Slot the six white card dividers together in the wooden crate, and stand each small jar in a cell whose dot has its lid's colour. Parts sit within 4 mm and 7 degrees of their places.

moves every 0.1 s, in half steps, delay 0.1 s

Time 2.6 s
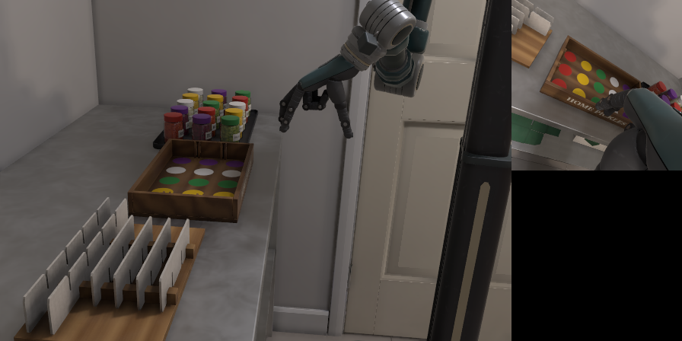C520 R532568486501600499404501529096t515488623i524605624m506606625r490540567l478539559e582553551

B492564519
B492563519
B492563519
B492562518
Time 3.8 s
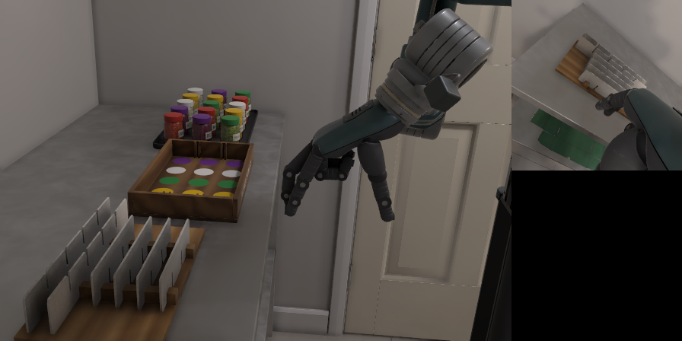C520 R530568404501600500401501514096t515488623i524605624m506606625r490540567l478539559e571553479

B496533510
B497527508
B497522506
B498516505
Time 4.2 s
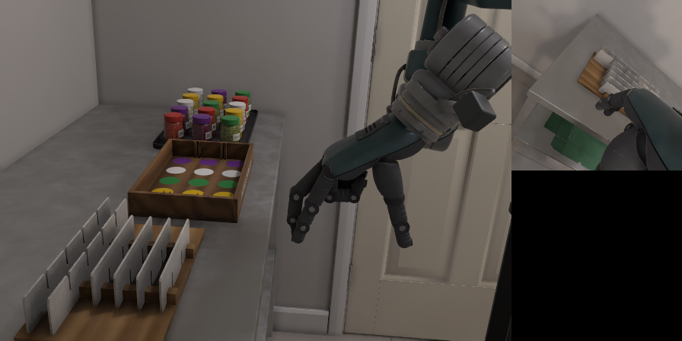C520 R531568388501600500401501511096t515488623i524605624m506606625r490540567l478539559e570553461

B499510503
B500505501
hold
hold
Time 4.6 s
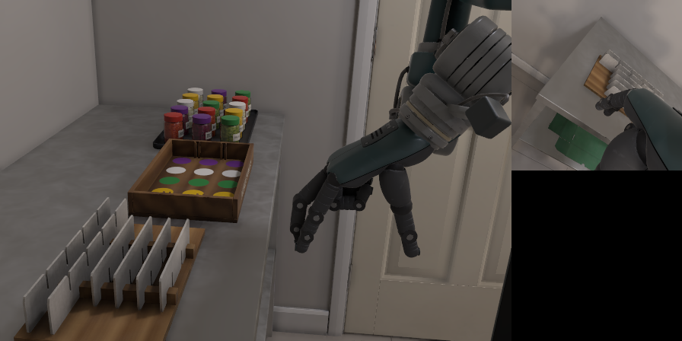C520 R532568385501600500401501511096t515488623i524605624m506606625r490540567l478539559e569553458

hold
hold
hold
R481502508t500504501i500493501m500496500
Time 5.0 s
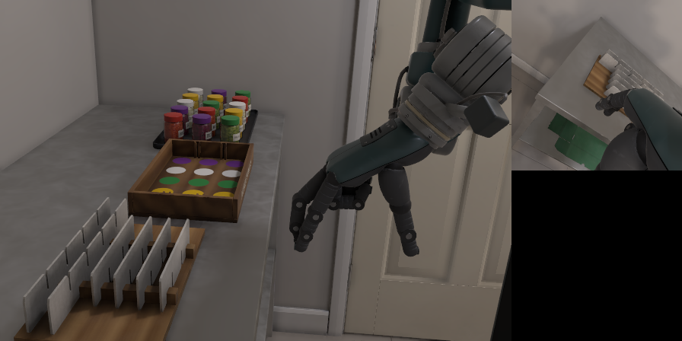C520 R532568385501600500401501511096t515488623i524605624m506606625r490540567l478539559e569553458

R462502519t500510501i500487501m500490500e466498521
R447504526t500511501i500486500m500488500e436494534
R440504529t500513500i500489500m500488500e420488539
R437504528t500512500i500488500m500488500e419482540
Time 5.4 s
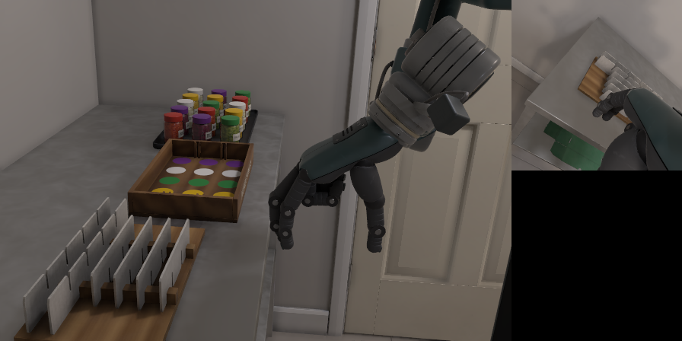C520 R521569390501600500401501511075t515501624i524589625m506593625r490540567l478539559e558552464

R437504528t500512500i500487500m500488500e421478544
R440504529t500513500i500488500m500488500e424474544
R440502529t500511500i500488500m500488500e440476540
R440504529t500510500i500488500m500488500e461482536
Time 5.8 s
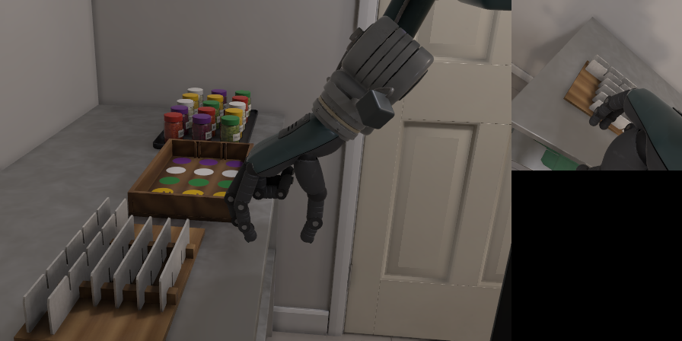C520 R507570396501600500401501511044t515516624i524573625m506577625r490540567l478539559e542547473

R440504529501498502500t500509500i500488500m500488500e472486533
R440504529t500510500i500494500m500488500e467482534
R440504529t500510500i500495500m500495500e469480533
R438504530t500504500m500495500
